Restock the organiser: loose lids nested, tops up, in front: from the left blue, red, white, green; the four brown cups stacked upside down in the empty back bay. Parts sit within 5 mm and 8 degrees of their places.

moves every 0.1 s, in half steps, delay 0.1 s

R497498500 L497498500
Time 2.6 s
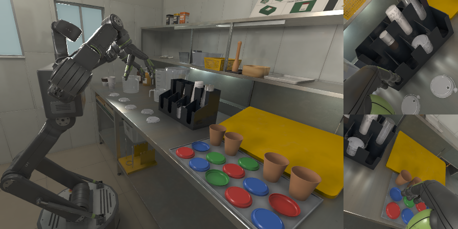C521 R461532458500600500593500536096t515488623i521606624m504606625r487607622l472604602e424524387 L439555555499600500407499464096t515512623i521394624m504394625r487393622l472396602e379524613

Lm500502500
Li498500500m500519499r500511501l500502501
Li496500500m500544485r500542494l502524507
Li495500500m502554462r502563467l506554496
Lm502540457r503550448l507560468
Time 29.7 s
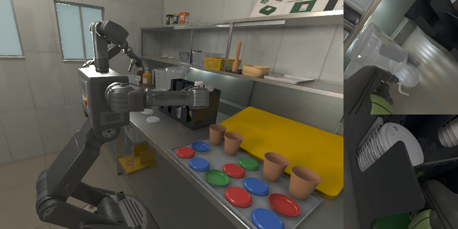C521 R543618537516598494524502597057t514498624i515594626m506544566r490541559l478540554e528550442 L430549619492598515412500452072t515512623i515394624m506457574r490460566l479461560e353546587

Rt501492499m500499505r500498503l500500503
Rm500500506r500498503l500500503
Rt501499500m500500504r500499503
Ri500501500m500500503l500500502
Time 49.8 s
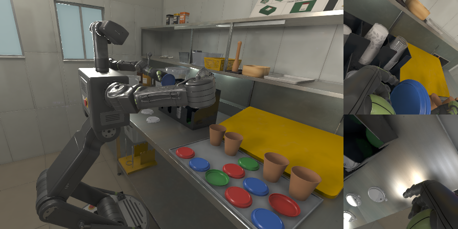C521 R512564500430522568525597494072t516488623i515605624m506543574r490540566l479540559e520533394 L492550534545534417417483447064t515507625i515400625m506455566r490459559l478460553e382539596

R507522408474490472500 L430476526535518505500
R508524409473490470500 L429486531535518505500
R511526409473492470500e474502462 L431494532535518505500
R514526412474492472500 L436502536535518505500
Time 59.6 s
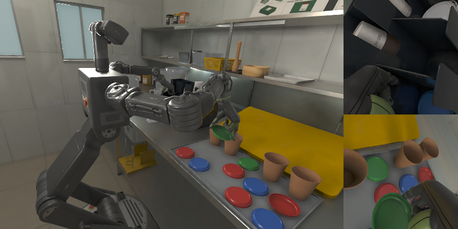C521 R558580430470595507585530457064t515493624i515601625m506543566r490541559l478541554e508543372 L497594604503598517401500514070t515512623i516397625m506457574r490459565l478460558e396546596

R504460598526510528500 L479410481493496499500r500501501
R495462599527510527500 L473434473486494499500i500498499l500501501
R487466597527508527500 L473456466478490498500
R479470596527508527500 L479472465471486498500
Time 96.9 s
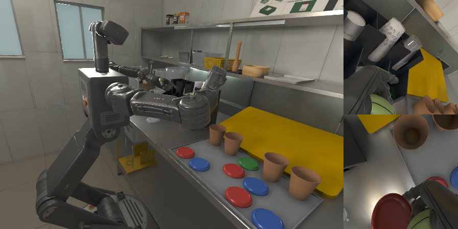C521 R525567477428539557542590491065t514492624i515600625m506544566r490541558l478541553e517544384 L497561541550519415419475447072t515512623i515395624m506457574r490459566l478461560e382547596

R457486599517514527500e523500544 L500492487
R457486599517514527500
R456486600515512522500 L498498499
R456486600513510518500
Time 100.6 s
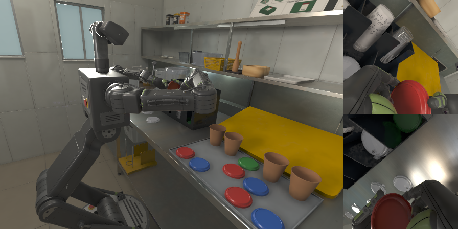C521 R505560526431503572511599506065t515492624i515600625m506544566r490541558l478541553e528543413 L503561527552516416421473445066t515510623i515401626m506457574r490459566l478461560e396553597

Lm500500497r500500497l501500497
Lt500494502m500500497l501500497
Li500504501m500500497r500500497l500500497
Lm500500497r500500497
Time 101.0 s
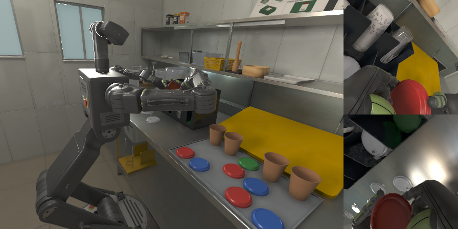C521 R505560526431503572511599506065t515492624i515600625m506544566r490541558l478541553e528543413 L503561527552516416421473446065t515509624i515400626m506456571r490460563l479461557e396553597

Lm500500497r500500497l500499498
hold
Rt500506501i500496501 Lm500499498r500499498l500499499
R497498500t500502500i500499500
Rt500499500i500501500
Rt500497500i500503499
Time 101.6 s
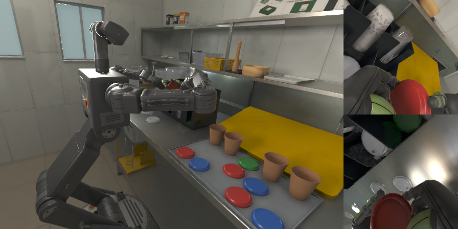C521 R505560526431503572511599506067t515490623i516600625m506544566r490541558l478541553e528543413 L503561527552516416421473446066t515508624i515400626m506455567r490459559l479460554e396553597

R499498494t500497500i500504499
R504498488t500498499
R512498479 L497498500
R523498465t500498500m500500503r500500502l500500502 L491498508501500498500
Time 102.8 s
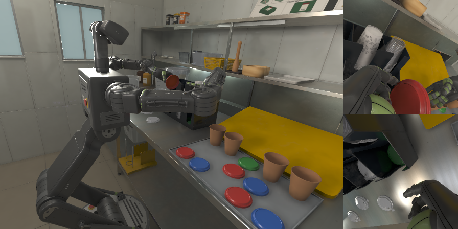C521 R532562511420522556534594511072t515488623i516606623m506544574r490541564l478540558e528544412 L501550535539544419414488451065t515508624i515400626m506455567r490459559l479460554e391535595

R572504486499476469500l501499501 L495480532535518505500
R572506483499476469500r500499501 L495494535535518505500
R570506479501474470500r500499501 L497502536536518503500
R568508475501474470500r500499501l500499501 L500510536536516503500t499495501i501505501l500500499
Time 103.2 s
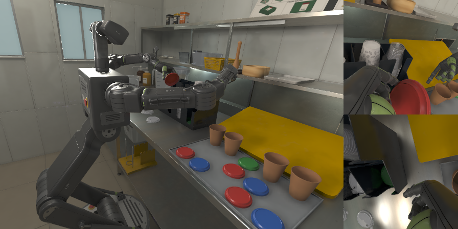C521 R548564506418541541551584518072t515488623i516606624m506544574r490541565l479539559e529541421 L500550543528565429408496461065t515508624i515400626m506455567r490459559l479460554e392533595

R568508473501476467500 L500514536536516503500
R563510469501476467500 L499518533536516503500
R562510465499474469500 L501520531536516503500
R558512462501474470500e496486517 L500520528536516503500
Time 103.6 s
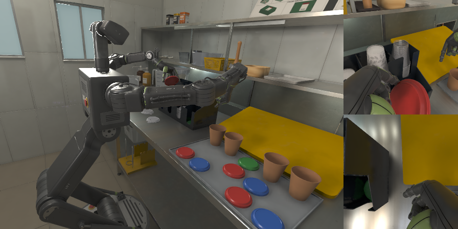C521 R562567499424559526565570529072t515488623i516606624m506544574r490540566l478539560e529540427 L500554551518582446404503472065t514508624i516400625m506455567r490459559l478460553e395532594

R555512460501474470500 L502522530535516505500e517488495
R552514454499476469500 L502522530535516505500
R549516452499476469500 L502522527536516503500
R544518448501474470500 L502524527536516503500t501496501i499505501
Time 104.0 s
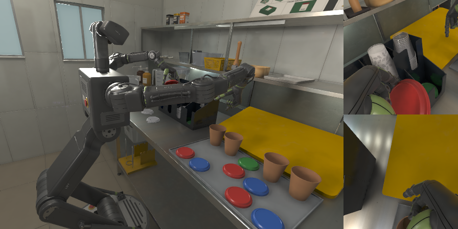C521 R573571491434574514572557540072t515488623i516606624m506544574r490540566l478539560e529538427 L500559558511593464401506484065t514508624i516400625m506455567r490459559l478460553e398531594

R541518446501474470500 L503526528535516505500
R538520443499474469500 L504526527535516505500
R532522441499474469500 L506526528536516503500
R527522440501474470500 L507528529536516503500
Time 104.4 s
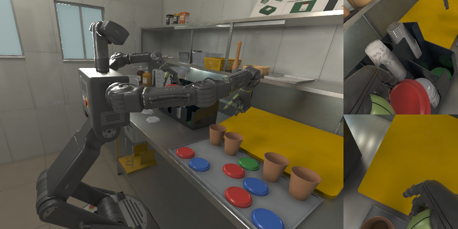C521 R584577477453588501574538556072t515488623i516606624m506544574r490540566l478539560e529540418 L502566566505599491400505500065t515508624i515401625m506455567r490459559l478460553e402530593

R524524438502476468500 L509530530533516503500
R523526436502476468500 L515532535530514504500e521498496
R518528435501476470500 L522534543526512503500e524502496
R514530437501474470500 L521526537517508501500
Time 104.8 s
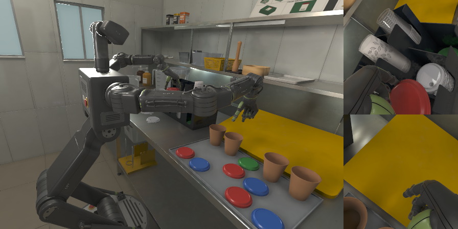C521 R590582464472596496570523567072t515488623i516606624m506544574r490540566l478539560e527544407 L505572573503599511401502510065t515508624i515401625m506455567r490459559l478460553e405530593

R513534436501474470500e478518434 L516520528508504499500
R511536435501474470500 L509508515
R508540432500476472500
R507552431500478472500
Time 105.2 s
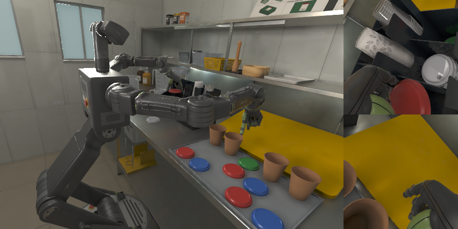C521 R594592448498600492558507581072t515488623i516606624m506544574r490540566l478539560e520549389 L508576578504598517401501513065t515508624i515401625m506455567r490459559l478460553e408531592

R507564431500478474500
R506578438501482480500
R506580451502490488500
R503566467499496494500
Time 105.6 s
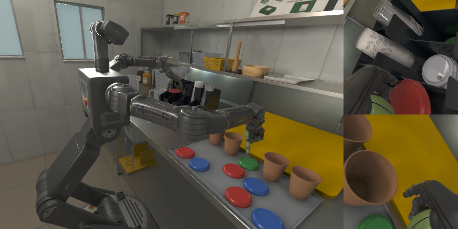C521 R597608435514599493549499587072t515488623i516606624m506544574r490540566l478539560e515555379 L508576578504598517401501513065t515508624i515401625m506455567r490459559l478460553e408532592

R502544481500498497500
R498520493
hold
R497496500
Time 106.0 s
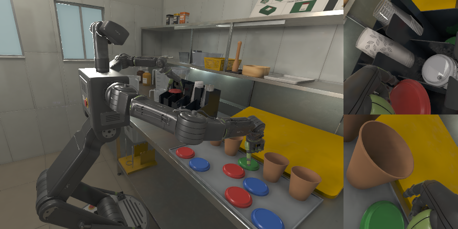C521 R597614432516598493548499588072t515488623i516606624m506544574r490540566l478539560e514557379 L508576578504598517401501513065t515508624i515401625m506455567r490459559l478460553e408532592

hold
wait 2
R496496502 L496498502
R495494503
L496498502
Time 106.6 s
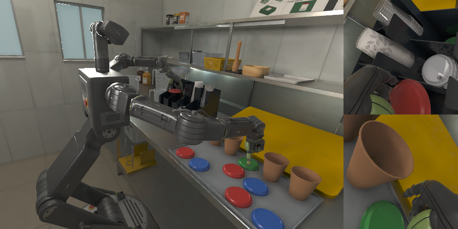C521 R597615432516599493548499588072t515488623i516606624m506544574r490540566l478539560e514557379 L508576578504598517401501513065t515508624i515401625m506455567r490459559l478460553e408532592

hold
hold
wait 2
L502500504
L507504508
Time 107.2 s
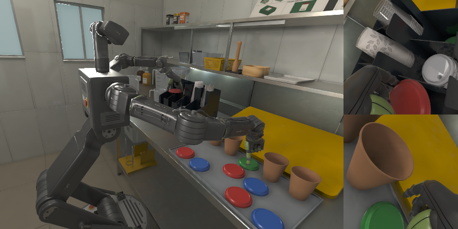C521 R597614432516599493548499588072t515488623i516606624m506544574r490540566l478539560e514557379 L508576579504598517401501513065t515508624i515401625m506455567r490459559l478460553e408532592

L512512510
L514518511
L510530510502500501500
L503542505
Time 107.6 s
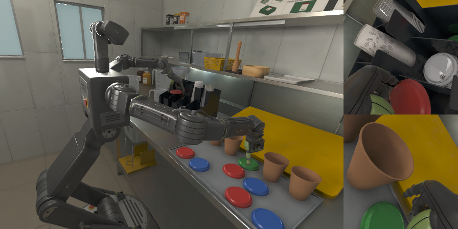C521 R597614432516599493548499588072t515488623i516606624m506544574r490540566l478539560e514557379 L511579580504598517401501513065t515508624i515401625m506455567r490459559l478460553e410533592

L500554503
L499562502e505524504
L496574502e505526504
L496586502e507534503
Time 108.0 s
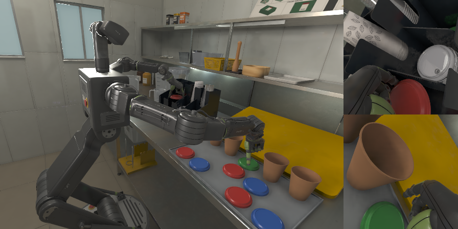C521 R597614432516598493548499588072t515488623i516606624m506544574r490540566l478539560e514556379 L512592581503598518401501513065t515508624i515401625m506455567r490459559l478460553e412539593

L497594500e512538502
L498592499499500502500
L497574500499500504500
L499554502501500506500
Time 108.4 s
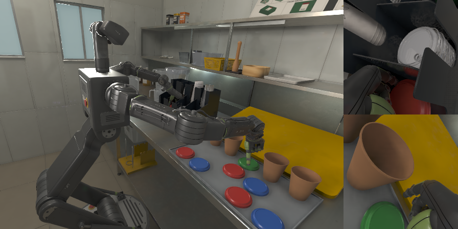C521 R597614432516599492548499588072t515488623i516606624m506544574r490540566l478539560e514557379 L512610581502598517401500513065t515508624i515401625m506455567r490459559l478460553e414545593

L500536500501500506500
L498528499502500504500
L497518500
L497510500
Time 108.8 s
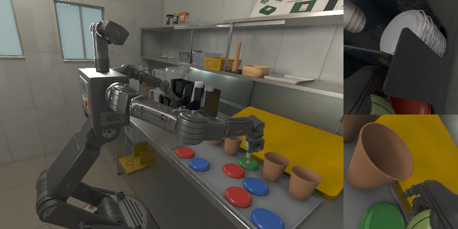C521 R597614432516599493548499588072t515488623i516606624m506544574r490540566l478539560e514557379 L512620581498598518401495513065t515508624i515401625m506455567r490459559l478460553e417550592

hold
hold
hold
hold
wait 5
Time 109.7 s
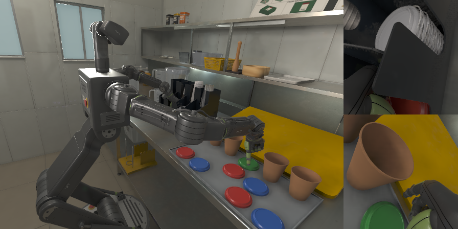C521 R597614432516599493548499588072t515488623i516606624m506544574r490540566l478539560e514557379 L512621581498598518401496513065t515508624i515401625m506455567r490459559l478460553e417550592

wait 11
Lt499495501
hold
hold
hold
hold
hold
hold
Rt500510502i499490502 L497500500t500497501i500503501
Rt500511503i500489503m500500499r500500499l501501499 Lt500499500i500501500
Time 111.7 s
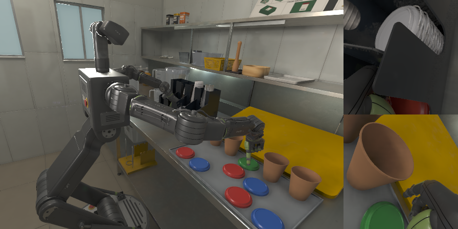C521 R597614432516599493548499588071t515488623i516605624m506544574r490540566l478539560e514557379 L512621581498598518401496513065t514508624i515401625m506455567r490459559l478460553e417550592

Rt500509501i500492501m500500501r500500501l501500500 L497498500t500502500i500498500
Rt500504501i500496501m500499500r499500500 L497494500t500503499i500496499
Rt500501499i500499499m500500501r500500501 L497486500498500499500t500504499i500496499
Rt500502500i500497500m500500499r500500499l500500499 L497474500498500496500t500503499i500497499m500500502r500500501l500500501
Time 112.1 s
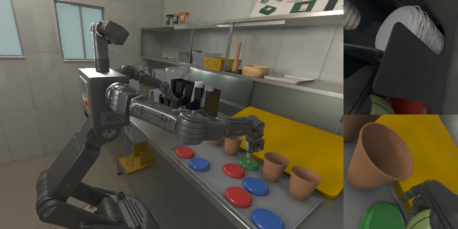C521 R597614432516599493548499588055t515499625i515594626m506543574r490540566l479539560e514557379 L512620581498598518401496513070t514512623i515397625m506455567r490459559l478460553e417550592

Rt500500499i500501499m500501500r500501500l500501500 L496450502499502492500i500497499
L496426502499502492500e478468505
Rm500500501r500500501 L496404502i500497499r500500501e486458502
L497390500e491454498
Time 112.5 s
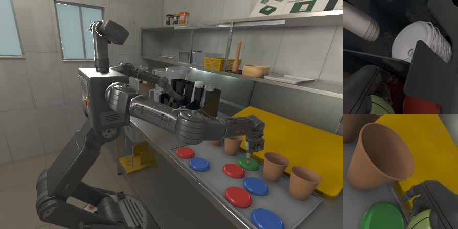C521 R597614432516598493548499588055t515499624i515595625m506544574r490541566l479540560e514556379 L512606581503599517401500514072t514513622i516396624m506455569r490459560l478460554e413544593

Rl500499500 L497388500i499497499e494454495
L494388498e492454494
L478398498500496500500e483458496
L459414500500492500500e466466501
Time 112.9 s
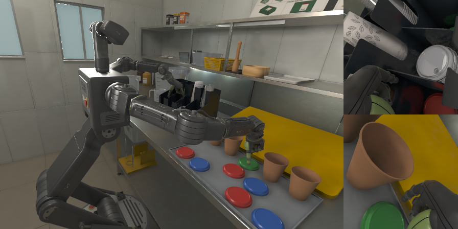C521 R597614432515599493548499588056t515499624i515595625m506544575r490540567l479539560e514556379 L511585581503598517401500514074t514513622i515394623m506455569r490459560l478460554e411536593

R496496502 L437436518498486499500t501499500i500501500m500501502r500500502l501501502e445474505
L422452540498478499500m500501504r500501503l501502503e433488508
L415460558499474502500i500501500m500501504r500502503l501501504e425496507
L416462566499472502500m500500503r500501503l500500503e428498504
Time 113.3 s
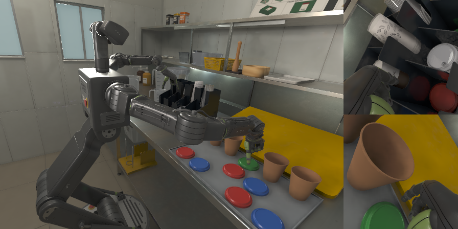C521 R597614433516599493548499588056t515499624i515595625m506544575r490540567l478539560e514557379 L498573587501599517400501501070t515512623i515398625m506456572r491460563l479461557e399531594

L418464570500470500500t500500501
L418464570502468501500m500500501l500500501
L417464569500470503500r500499501
L417462569499470502500
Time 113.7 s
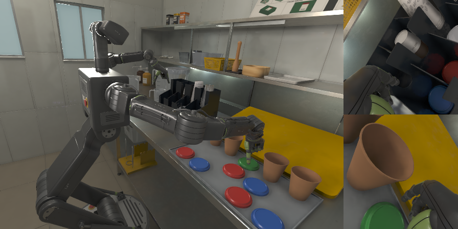C521 R597614433516599493548499588056t515499624i515595625m506544575r490540567l478539560e514556379 L478564604496599517403500476069t515512623i515399625m506457574r491460565l479461559e381532594

L417462572500470500500
L417462572500472500500e453502491
L417462569500476500500
L422464563502482501500
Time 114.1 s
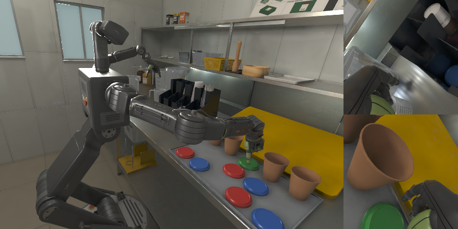C521 R597614433516598493548499588056t515499624i515595625m506544575r490540567l478539560e514556379 L461556619494599515410501457069t515512623i515399625m506457574r491459566l479461559e370534592

L439474551502488501500
L460480534
L479490517
L492496504
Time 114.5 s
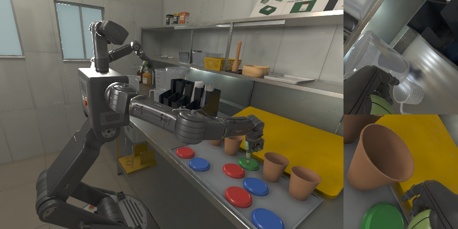C521 R597614433516598492548499588056t515499624i515595625m506544575r490540567l478539560e514557379 L451552628493599515412501452069t515512623i515399625m506457574r491459566l479461559e366536592

hold
hold
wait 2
R500498497 L500498497
hold
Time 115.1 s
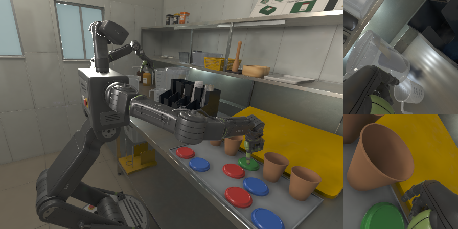C521 R597614433516598492548499588056t515499624i515595625m506544575r490540567l478539560e514557379 L451552628492599515412501452069t515512623i515399625m506457574r491459566l479461559e366536592

hold
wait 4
R497500498
R497504495
R496506492
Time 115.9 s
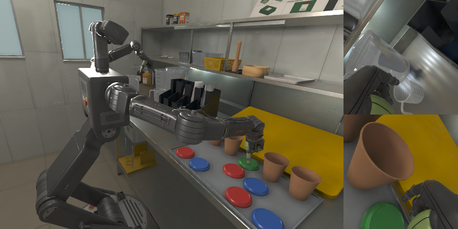C521 R597615432516598492548499588056t515499624i515595625m506544575r490540567l478539560e514557379 L452552627492599515412501452069t515512623i515399625m506457574r491459566l479461559e366536592

R496508492
R498508493
R498508493
R498506496
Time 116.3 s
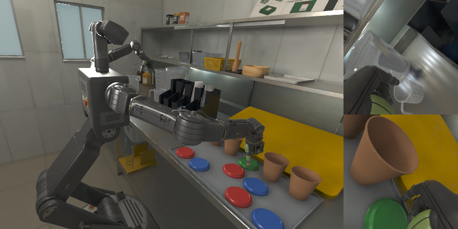C521 R597617431516598492548499588056t515499624i515595625m506544575r490540567l478539560e514557378 L452552627492599515412501452069t515512623i515399625m506457574r491459566l479461559e366536592

R498506499
R497508500
R497508500
R498508499
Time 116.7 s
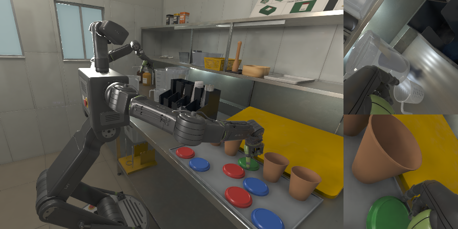C521 R597619431516598492548499588056t515499624i515595625m506544575r490540567l478539560e514558378 L452552627492599515412501452069t515512623i515399625m506457574r491459566l479461559e366536592

R498506499
R498496499
Rt500500501i500499501
hold
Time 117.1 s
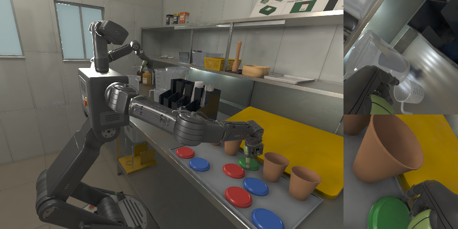C521 R597619431516598492548499588056t515498624i515595625m506544575r490540567l478539560e514558379 L452552627492599515412501452069t515512623i515399625m506457574r491459566l479461559e366536592

hold
hold
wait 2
Rt500505501i500495501m500500497r500500497l500501498
R500498500l501500497
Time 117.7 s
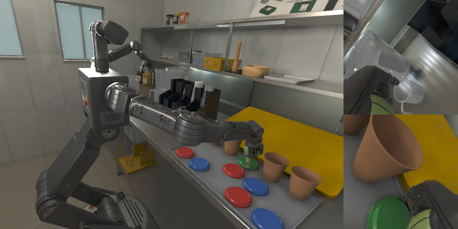C521 R597619431516598492548499588055t515499625i515594626m506544574r490540566l478539559e514558378 L452552627492599515412501452069t515512623i515399625m506457574r491459566l479461559e366536592

Rm500500497r500500497l501500497
Rm500500497r500500497l501501497
R498498499m500500497r500500497l500500498
Rm500500497l500501498
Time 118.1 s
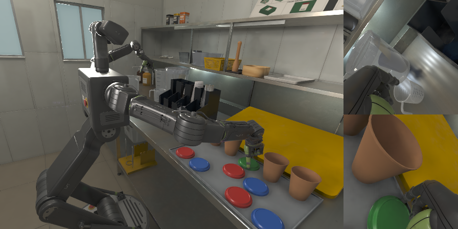C521 R597619431516598492548499588053t514500625i515592626m506544570r490540562l479540555e514558379 L452552627492599515412501452069t515512623i515399625m506457574r491459566l479461559e366536592

Rm500500497r500501498
Rt501502500l500501499
hold
Rr500501499l500500499
R498500499
